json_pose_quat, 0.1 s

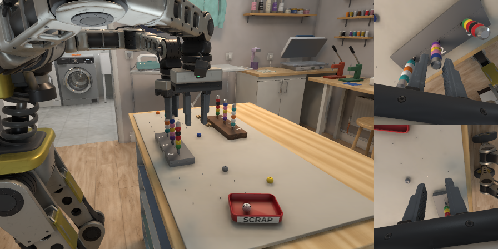R 422 -260 1016, 0 0 -100, -100 -1 0, 30. L 421 -20 958, 0 0 -100, -76 -65 0, 25. Base. Camera 228 -818 1213, 28 90 -33, 96 -29 0
{"right": {"position": [0.422, -0.260, 1.016], "rotation": [0.001, -0.709, 0.705, 0.000], "gripper": 0.030}, "left": {"position": [0.421, -0.020, 0.958], "rotation": [0.001, -0.907, 0.420, 0.002], "gripper": 0.025}, "base": [0.000, 0.000, 0.000]}

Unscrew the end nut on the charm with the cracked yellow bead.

{"left": {"position": [0.420, -0.020, 0.958], "rotation": [0.001, -0.859, 0.512, 0.000], "gripper": 0.004}}
